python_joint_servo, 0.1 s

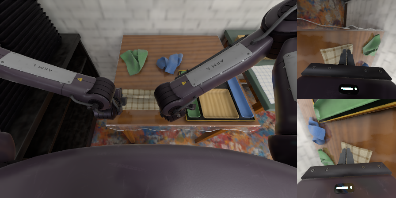R joints 104 15 -124 129 -76 -48 117, 428 -84 736, 69 0 -73, -73 1 -68, 3. L joints 103 36 -126 135 -64 -55 93, 430 141 736, 68 0 -73, 73 -1 68, 2. Torso joints 555. Base. Head 0 60. Camera 121 1 1249, 50 0 -87, 0 -100 0
right.servo_j([1.810, 0.266, -2.170, 2.253, -1.326, -0.844, 2.046])
right.gripper.move(0.003)
left.servo_j([1.795, 0.627, -2.203, 2.350, -1.124, -0.955, 1.630])
left.gripper.move(0.002)
torso.move(0.555)
base.move(0.000, 0.000, 0.000)
head.move(0.000, 1.046)

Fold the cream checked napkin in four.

right.servo_j([1.811, 0.267, -2.168, 2.253, -1.326, -0.842, 2.044])
right.gripper.move(0.040)
left.gripper.move(0.040)
